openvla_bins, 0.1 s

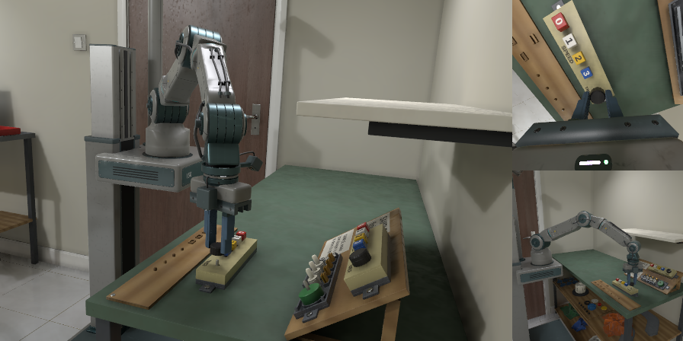R -70 136 753, -5 98 21, 79 17 -59, 29. Base. Camera 1164, 6 -98 -20

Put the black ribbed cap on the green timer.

128 130 129 128 128 128 44 128 128 128
